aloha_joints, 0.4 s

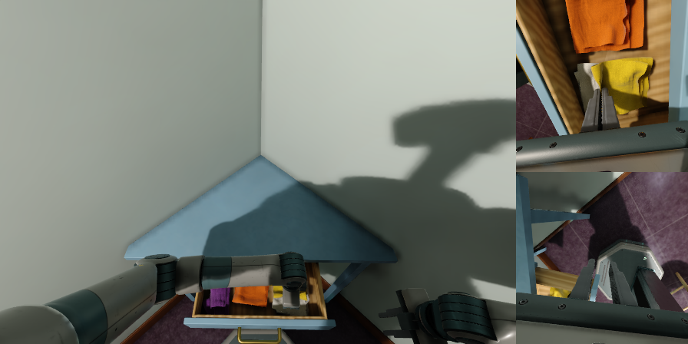R joints 4 80 -68 139 -154 58 -18, 220 -363 853, 8 9 -99, -100 -2 -8, 29. L joints 31 6 -88 95 -147 85 -7, 315 -114 737, -3 -9 -100, 100 -9 -2, 3. Torso joints 874. Base. Head 0 49. Camera 131 -3 1597, 66 0 -75, 0 -100 0
[0.538, 0.096, -1.535, 1.656, -2.572, 1.483, -0.127, 0.02, 0.076, 1.390, -1.183, 2.431, -2.690, 1.006, -0.310, 0.23, 0.874, 0.000, 0.000, 0.000, 0.000, 0.848]

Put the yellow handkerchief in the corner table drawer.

[0.527, 0.099, -1.538, 1.661, -2.563, 1.485, -0.124, 0.00, 0.076, 1.390, -1.183, 2.431, -2.690, 1.006, -0.310, 0.23, 0.874, 0.000, 0.000, 0.000, -0.001, 0.848]
